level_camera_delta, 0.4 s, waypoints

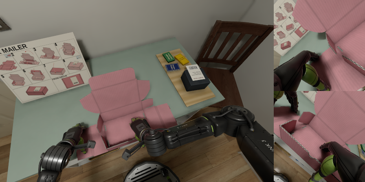R 3 648 117, 2 100 -10, -47 9 88, 96, tips 15 -13 123, 21 106 124, 4 107 125, -13 107 122, -28 104 102. L -260 651 93, 4 99 -10, 28 -10 -96, 96, tips 15 13 123, 21 -106 124, 4 -106 125, -12 -107 122, -28 -104 102. Base. Camera 1471, 0 87 49, 100 0 0

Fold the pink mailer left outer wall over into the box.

R501512500498500499500t500501501i500500500m500497501r500500500l500500500 L497477496498500500500t500499500i500501500m500504502r500500500l500500500 B500500500
